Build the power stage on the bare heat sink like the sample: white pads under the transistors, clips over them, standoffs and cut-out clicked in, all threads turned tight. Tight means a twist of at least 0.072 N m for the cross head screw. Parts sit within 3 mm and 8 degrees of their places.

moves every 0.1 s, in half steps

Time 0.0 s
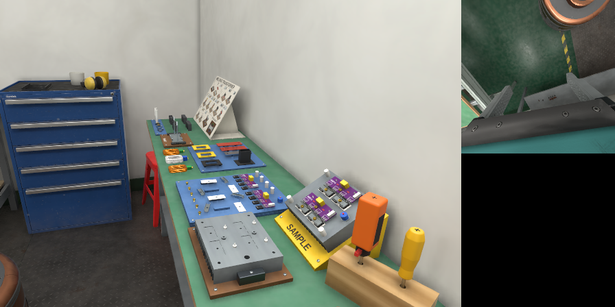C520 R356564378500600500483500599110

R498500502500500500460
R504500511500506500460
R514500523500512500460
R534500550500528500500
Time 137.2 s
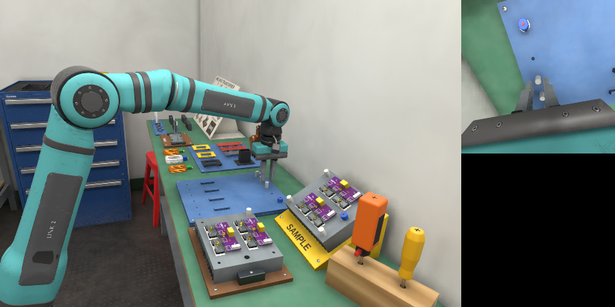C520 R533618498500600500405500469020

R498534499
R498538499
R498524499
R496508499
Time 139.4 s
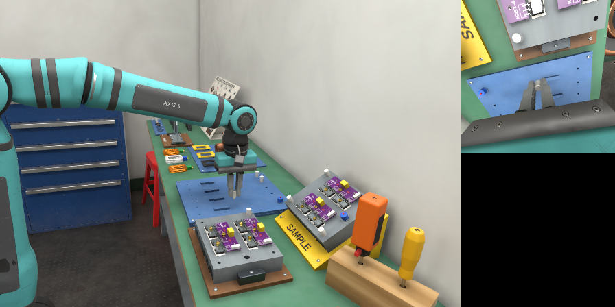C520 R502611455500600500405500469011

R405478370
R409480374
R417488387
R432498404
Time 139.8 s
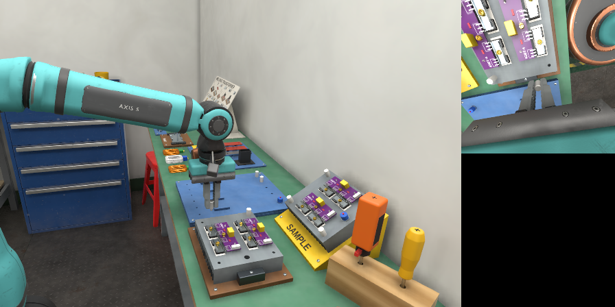C520 R487609434500600500405500469011

R455512439
R479520468
R493518489
R499510497500500500500
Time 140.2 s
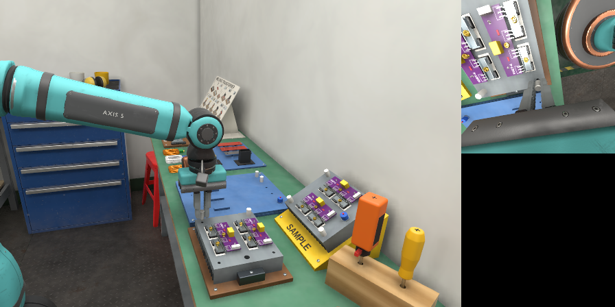C520 R483612428500600500405499469011

hold
hold
hold
R501504498
R501510498
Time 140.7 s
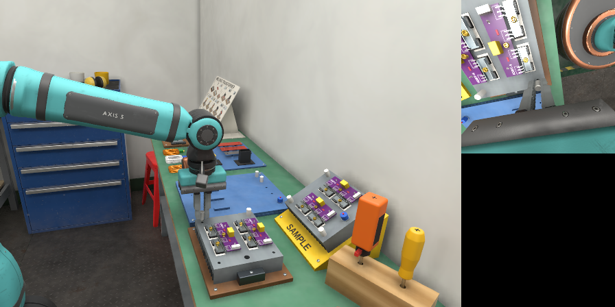C520 R483612428500600500405500469011

R501518498
R498520499
R498518499
R498516499
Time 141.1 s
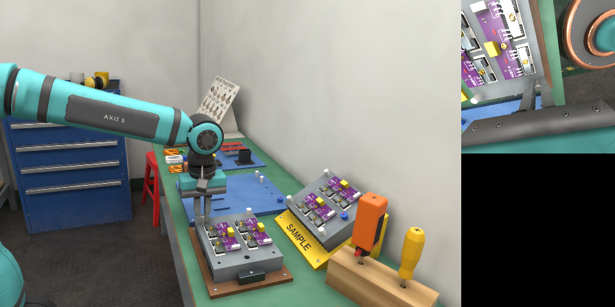C520 R484615428500600500405500469011

R498520499
R498522499
R498514499
R498506499
R498500499
R498494499
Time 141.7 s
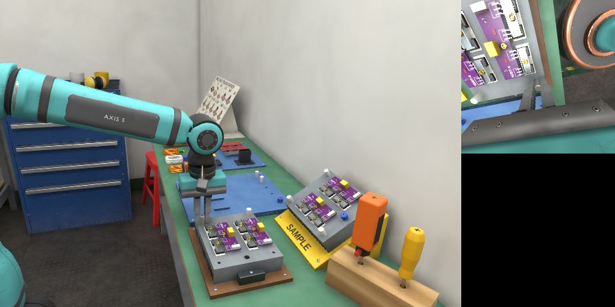C520 R484615428500600500405500469011

hold
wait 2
R498494499500500500510
R498494499500500500509
hold
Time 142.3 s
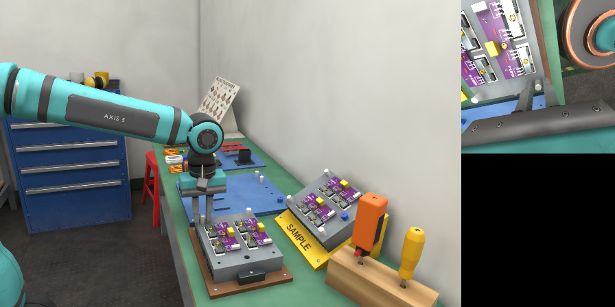C520 R484615428500600500405500469020

hold
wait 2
R498470499
R501444504
R517438533
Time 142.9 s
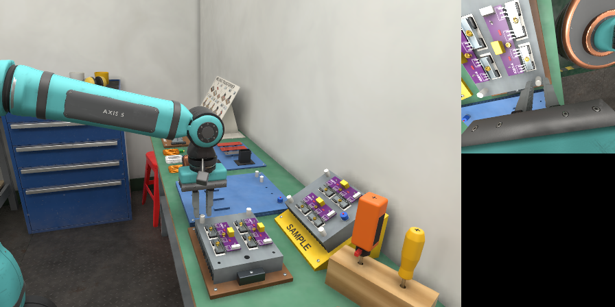C520 R484609429500600500405500469020

R535458566
R560484606
R574500629
R580508643
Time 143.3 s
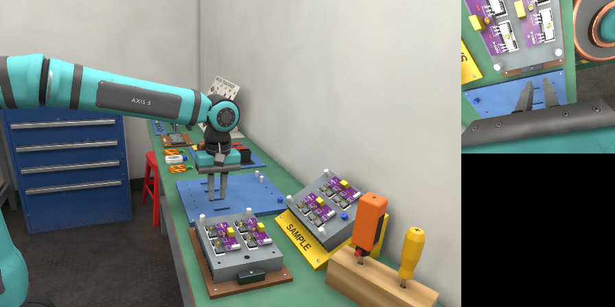C520 R494606446500600499405499469020

R582510649
R582510650
R582512649
R582512649
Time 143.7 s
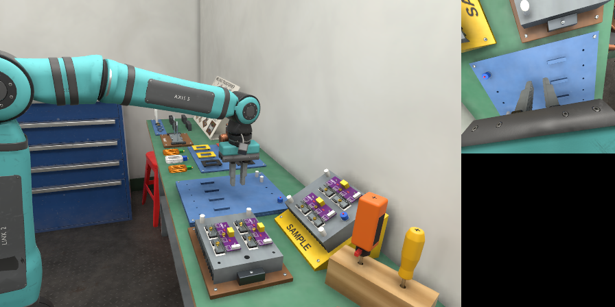C520 R508608472499600499405499469020

R582512649
R582512648
R581512646
R573518631
